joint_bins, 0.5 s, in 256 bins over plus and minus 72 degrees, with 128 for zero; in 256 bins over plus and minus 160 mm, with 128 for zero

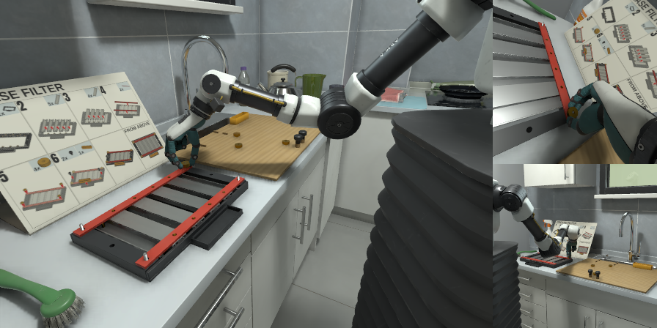R joints 29 20 80 32 -74 -21, 580 -340 44, -1 0 -100, 95 30 -1, 17, tips 14 31 124, 24 62 126, 7 63 126, -10 40 64, -21 40 58. Torso joints 356. Base. Camera 396 349 359, 2 -90 -43, -100 -1 -2

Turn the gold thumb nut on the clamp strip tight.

132 104 116 46 121 227 3 128 130 127 127 127 127 128 127 127 128 128 125 128 129 126 128 128 128 128
